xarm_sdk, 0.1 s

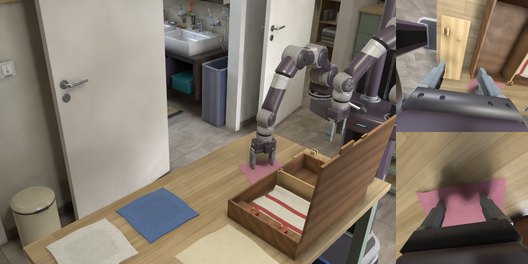R 504 -177 14, 1 0 -100, -91 41 -1, 80. L 333 42 183, 1 0 -100, 100 -1 1, 75. Base. Camera 1704 683 953, -61 -64 -47, -72 69 0
right.set_servo_cartesian([503.8, -177.1, 14.1, -179.7, 0.2, -114.0])
right.set_gripper_position(724)
left.set_servo_cartesian([333.3, 41.6, 182.7, 179.3, 0.2, 89.2])
left.set_gripper_position(681)
base.move(0.0, 0.0, 0.0)

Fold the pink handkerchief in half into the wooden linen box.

right.set_servo_cartesian([501.3, -182.7, 13.1, -179.6, 0.3, -114.0])
right.set_gripper_position(723)
base.move(0.0, -0.1, 0.0)
